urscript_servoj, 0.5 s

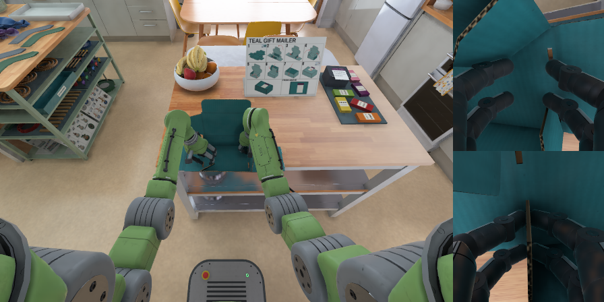R joints -12 17 23 67 139 116 68, 612 -100 21, 22 0 -98, 9 100 2, 0, tips 18 -7 146, 18 7 146, -18 6 146, -18 -7 145. L joints -4 -1 58 44 59 -120 -56, 550 86 32, 3 -31 -95, 24 93 -29, 28, tips 18 23 147, 18 -22 147, -18 -22 147, -18 23 147. Torso joints 794. Base. Head 0 55. Camera 102 1 730, 57 0 -82, 0 -100 0
servoj([-0.2008, 0.2929, 0.4023, 1.1678, 2.4282, 2.0171, 1.1818]) # right
rq_move(255) # right
set_thumb([0.018, -0.007, 0.146]) # right
set_index([0.018, 0.007, 0.146]) # right
set_middle([-0.018, 0.006, 0.146]) # right
set_ring([-0.018, -0.007, 0.145]) # right
servoj([-0.0739, -0.0211, 1.0157, 0.7612, 1.0257, -2.0930, -0.9720]) # left
rq_move(198) # left
set_thumb([0.018, 0.023, 0.147]) # left
set_index([0.018, -0.022, 0.147]) # left
set_middle([-0.018, -0.022, 0.147]) # left
set_ring([-0.018, 0.023, 0.147]) # left
set_torso([0.794])
set_base([0.000, 0.000, 0.0000])
set_head([-0.0007, 0.9591])

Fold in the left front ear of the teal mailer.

servoj([-0.1988, 0.3027, 0.3794, 1.1481, 2.4458, 1.9886, 1.1971]) # right
set_thumb([0.018, 0.003, 0.142]) # right
set_index([0.018, -0.008, 0.139]) # right
set_middle([-0.018, -0.008, 0.139]) # right
set_ring([-0.018, 0.006, 0.140]) # right
servoj([-0.0593, -0.0526, 1.0373, 0.7695, 1.0240, -2.0936, -0.9341]) # left
rq_move(194) # left
set_index([0.018, -0.024, 0.147]) # left
set_middle([-0.018, -0.023, 0.147]) # left
set_ring([-0.018, 0.022, 0.147]) # left
set_head([0.0019, 0.9582])
